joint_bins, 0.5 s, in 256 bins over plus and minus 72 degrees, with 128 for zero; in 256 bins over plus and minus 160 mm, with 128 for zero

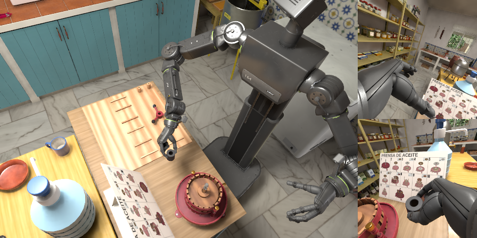R joints 45 48 -70 106 23 -35 103, 549 -86 1010, 15 70 -69, 98 -21 -1, 18, tips 12 18 104, 14 60 105, 5 38 53, -8 35 47, -18 35 43. L joints -1 52 31 125 71 -61 64, 486 345 1277, 49 -73 -49, -86 -49 -12, 81, tips 13 10 103, 18 -89 104, 3 -89 105, -11 -90 102, -24 -88 86. Torso joints 867. Base. Camera 907 260 1960, -44 -39 -81, -73 68 6

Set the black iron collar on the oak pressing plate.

140 102 125 126 129 108 128 10 129 128 128 128 128 128 128 128 128 128 129 128 128 128 128 128 128 128 128 128 128 128 255 128 128 128 128 128 128 128 128 128 128 128 128 128 128 128 128 128 128 128
